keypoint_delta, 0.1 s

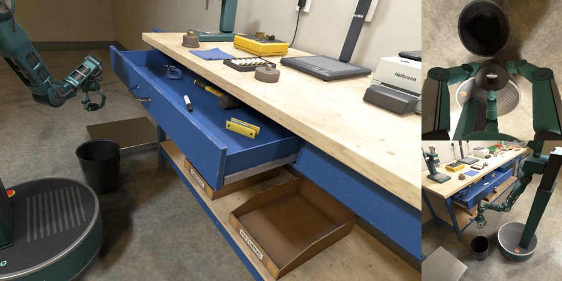R -557 574 1209, 0 100 0, 75 0 -66, 49, tips 0 -32 151, 29 17 152, -28 16 152. Camera 1138, 5 51 86, 100 -9 0

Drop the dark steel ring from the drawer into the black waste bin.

R500521500510501491489501510t500528488i462482478m538483479
